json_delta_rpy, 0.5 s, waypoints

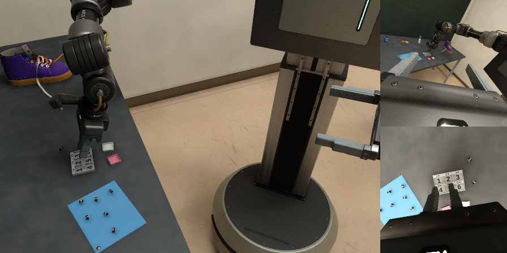R 515 -499 61, 25 -26 -93, -73 -68 0, 24. L 458 56 320, -5 -100 -7, -98 3 18, 110. Camera 996 14 729, -68 -29 -67, -39 92 0

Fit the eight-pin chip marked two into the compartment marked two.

{"right": {"position": {"x": -12.9, "y": -77.5, "z": -9.4}, "rotation": {"roll": -0.1, "pitch": -0.2, "yaw": -33.5}}, "left": {"position": {"x": -0.2, "y": 0.2, "z": 0.2}}}
